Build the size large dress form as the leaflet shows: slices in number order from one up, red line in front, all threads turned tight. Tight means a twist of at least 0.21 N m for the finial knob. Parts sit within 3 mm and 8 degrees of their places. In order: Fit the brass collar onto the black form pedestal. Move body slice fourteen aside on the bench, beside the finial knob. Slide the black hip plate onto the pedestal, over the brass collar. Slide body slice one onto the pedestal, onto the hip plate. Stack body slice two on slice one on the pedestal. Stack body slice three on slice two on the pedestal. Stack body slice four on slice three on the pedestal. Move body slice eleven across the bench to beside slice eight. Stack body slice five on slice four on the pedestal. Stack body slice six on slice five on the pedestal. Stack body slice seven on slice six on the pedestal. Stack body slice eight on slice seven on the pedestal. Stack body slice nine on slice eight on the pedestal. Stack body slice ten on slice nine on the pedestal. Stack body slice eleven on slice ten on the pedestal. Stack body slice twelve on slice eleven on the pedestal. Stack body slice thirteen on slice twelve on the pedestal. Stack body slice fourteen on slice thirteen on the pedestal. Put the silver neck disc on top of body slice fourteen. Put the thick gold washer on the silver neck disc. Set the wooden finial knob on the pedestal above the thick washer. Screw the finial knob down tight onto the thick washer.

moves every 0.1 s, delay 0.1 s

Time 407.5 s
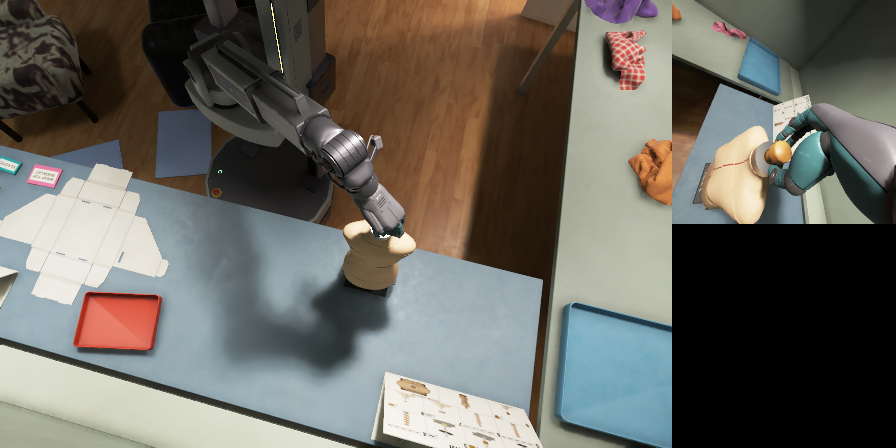C570 R529737336498600500583501445034t515522622i524571623m506571622r492530573l482531565e491698368

R499499500501459498500t500505499i500496499m500498500l500501503
R498499500501476499500t501513496i499491498m499495498r500499497l501500499
R498499500501495499500t500503500i500499500m500499500r500500499l501501501
R498499500501512499500t500503499i500495499m500498499l501500501
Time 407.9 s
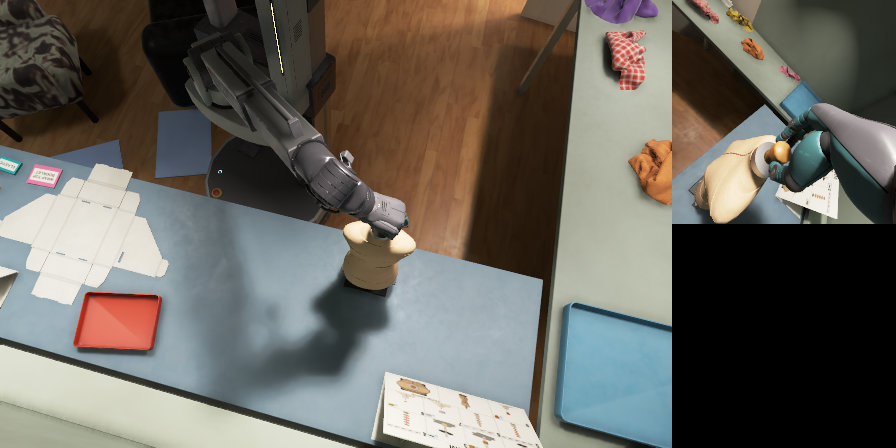C570 R529737336500600500600500491026t515527621i524568623m506568622r491531577l482532569e488698354

R498499500501532500500t501511497i499492498m500495498r500499497l501500499
R498500500500547500500t502516495i499488498m499491498r500499496l501499496
R498499500499554500500t502514496i498491498m500493498l502499496
R498499500499556500500t503514496i498490498r500499496l502500496
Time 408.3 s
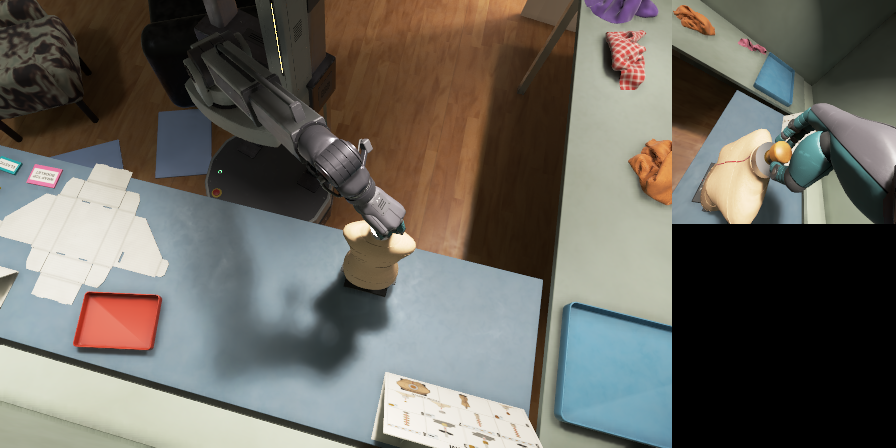C570 R529737336500600501582501443025t514527621i524567623m506567622r491531575l482531567e489698363

R498499499499557500500t503511497i498492498m500495498r500499496l502500496
R498499499499556500500t502508498i499494499m500497499r500499496l501499496
R498499500499556500500t502506498i499495499m500499499r500499496l501499496
R498499500499556500500t501505499i499496499r500499496l500500497
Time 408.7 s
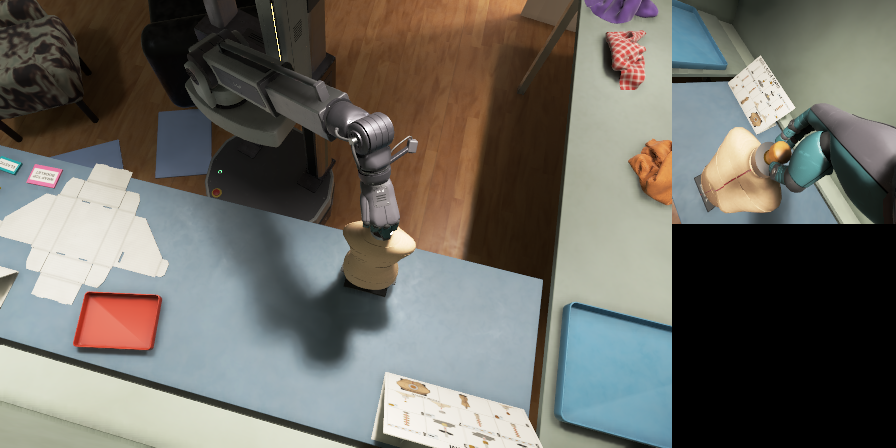C570 R529737336501600501514501401025t515527622i524567623m506566622r491530572l484530562e502698377

R499499500500556500500t501504499m500499500r500499496l500501499
R499498500500554501500t501504499i499497499m500499500r500500498
R499498499500540501500t500502500i500499500m500500501r500500501l500500501
R499499499500524501500t500501500i500501500m500501500
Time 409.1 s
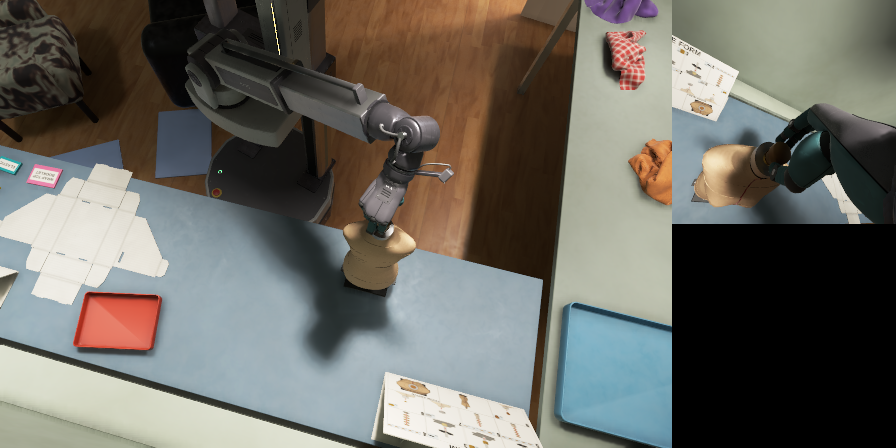C570 R529737336501600500440501420027t515525622i524567623m506567622r492529569l483531559e522697376

R498499500500505501500t501500500
R498500500500488501500i500502500m500501499
R498500499501468501500t501499499m500502499
R498500499501453500500t500497499i500503500m500504500
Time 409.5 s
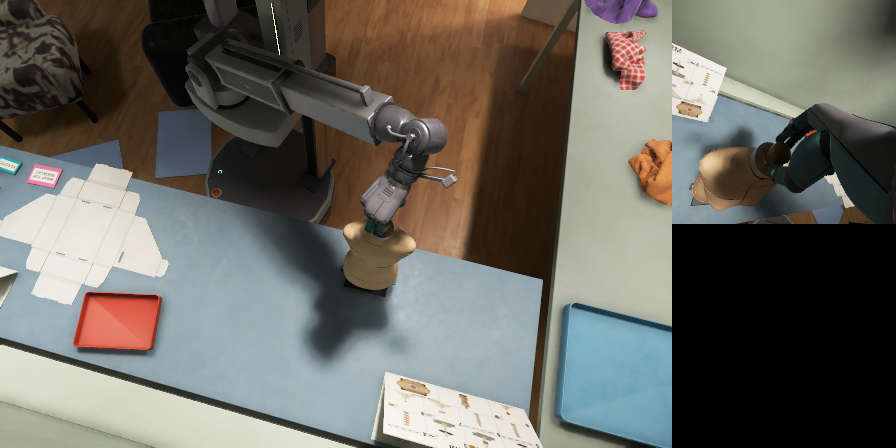C570 R529737336500600500441500419029t515524622i524569623m506568622r492529570l483530560e525697374

R498499499500446500500i500503500m500503500
R498499500500444500500t500497500
R498499500500444499500t500500501i500502500r500501503l500500502
R498499499500444499500m500501501
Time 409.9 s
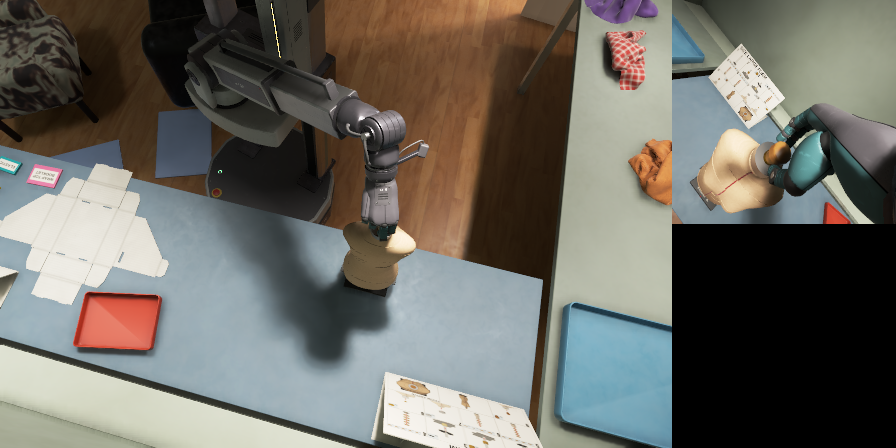C570 R529737336499600501516501401035t515521621i524572623m506571622r492529570l483530560e507698378

R498499499500444499500r500501503l499501508
R499499499501444499500t500502500i500499500m500500501r500502506l499502509
R499499499501444499500t500505500i500496500m500496500
R499499499501446499500
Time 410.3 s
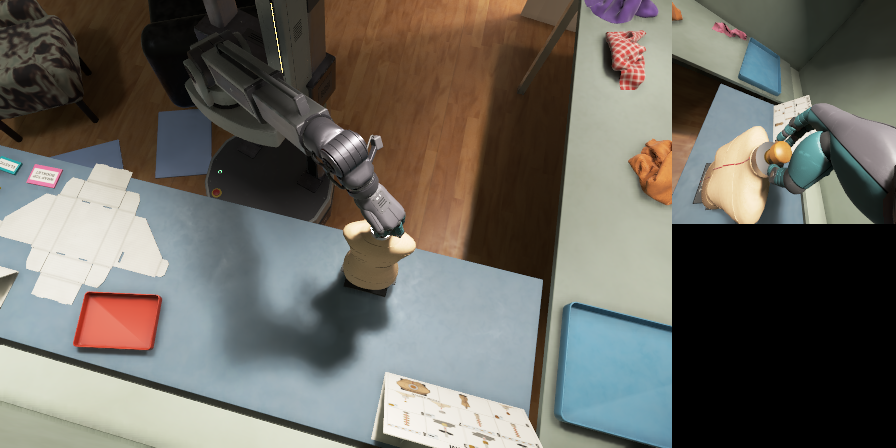C570 R529737336498600500583501445035t515523622i524572623m506572623r492531576l482531568e491698368

R498499499501459498500t500503499i500499500m500498499
R498499499501477498500t501514496i499494499m500493498r500499497l501500499
R498499500501496499500t502525490i498488497m499488495r500499496l501499496
R499499500501512500500t503531487i498484496m499485494l502499496
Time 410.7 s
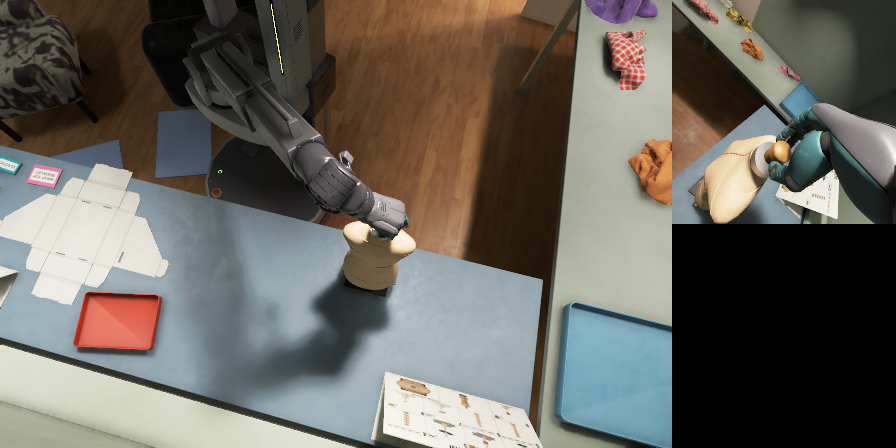C570 R529737335500600500600500491026t516527621i524569623m506567622r492531577l482532569e488698354

R499499500500531500500t503529488r500499496l502499496
R498499500500547500500m500487495r500499496l502500496
R498499500500555499500t504526490i498488497m500489496r500499496l501499496
R499499499499557499500t504522492i498490498m500491497r500499496l501499496
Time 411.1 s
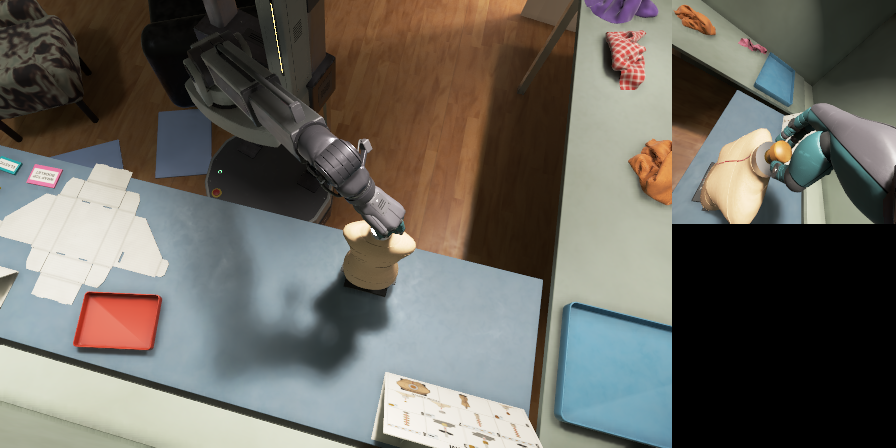C570 R529737336500600501582501443024t514529621i524568622m506566622r492530573l484531564e489698363

R499499499499556500500t503518494i499492499m500492498r500499496l500499496
R499498499499556500500t503514496i499494499m500494499r500499496
R498498499499556500500t503511497i499496499m500496499r500499496
R498499499499556500500t504508498i499498499m500497499r500499496l500501498
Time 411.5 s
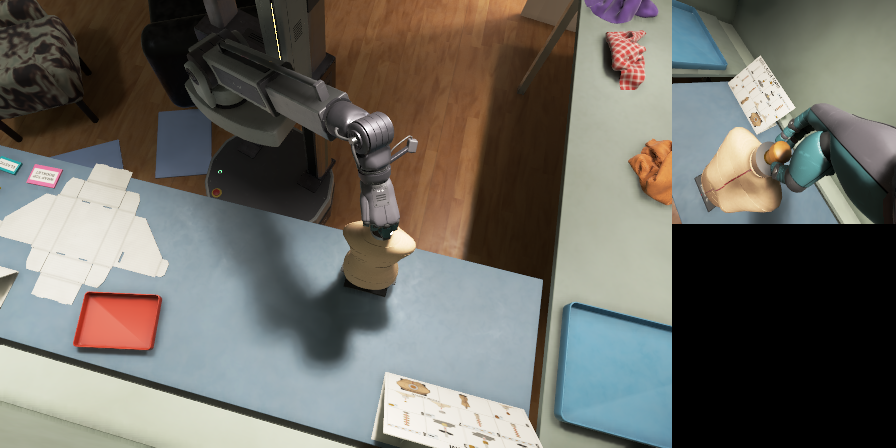C570 R529737336501600501514501401025t513528622i524567623m506567622r492529569l484530559e502698377

R499499499500557501500t506506499i499499500m500499500r500500496
R500499499500555501500t507504499m500501500r500501498l500501501
R501499499500541501500t507506499l500500503
R500499499500525501500t505506499
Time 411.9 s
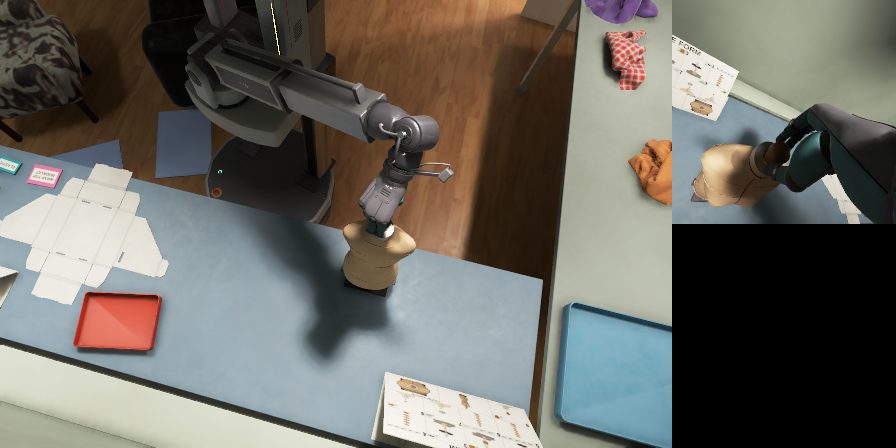C570 R529737336501600500439501420027t514526622i523568623m506567622r492529566l483531558e522697376

R498499499500512501500m500498499r499501500l501500503
Rt502508498i500498499m500496499r499500499l501500501
Rm500497499r499500498
Rt502510497i500496499m500496499r500500496l501500499
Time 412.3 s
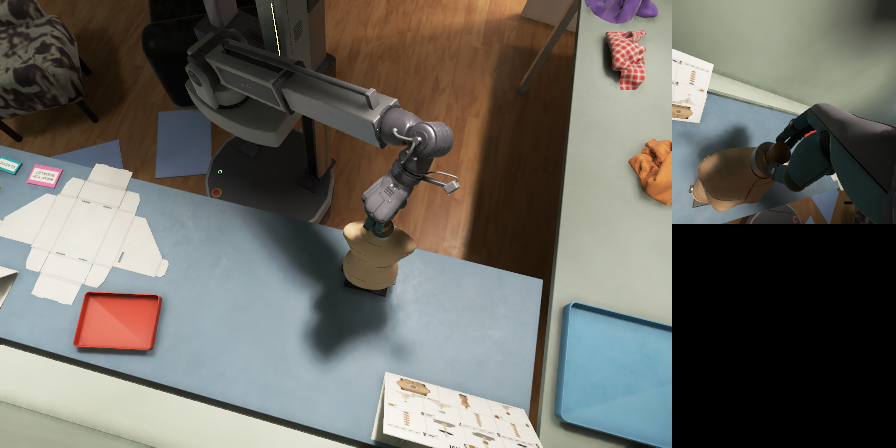C570 R529737336500600499428500431026t516526622i524568623m506567622r492529567l483531560e528697373

R498499499500499500500t502509498r500500498l500500499
R498499498500494500500t501503499i500499500m500499500r500500499l500500501
R499500498500487500500t500499500i500501500m500501500r500500501l500500501
R499500498500474500500
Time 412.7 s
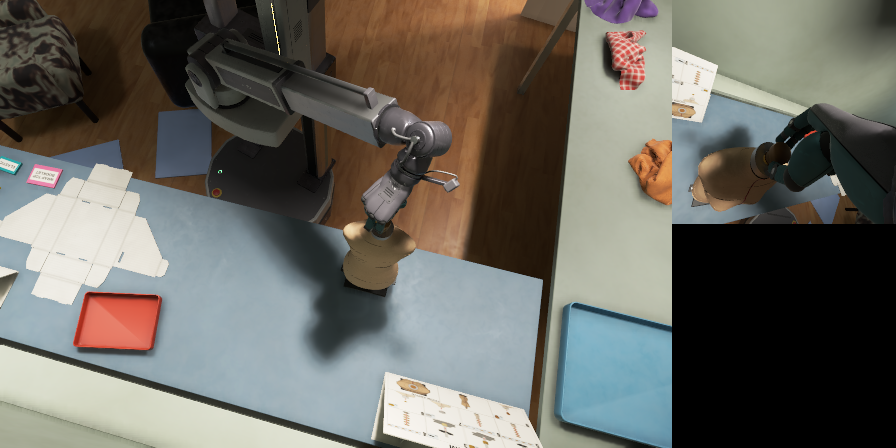C570 R529737336500600500432500426027t516526622i524568622m506567622r492529566l482530559e527697373

R499500499500461500500t500499500i500502500m500502500r500500501
R498500500500456500500i500502500
R498499501500454500500t499501500m500499501r499502511l500502512
R498499501500455499500i500497501m500496501
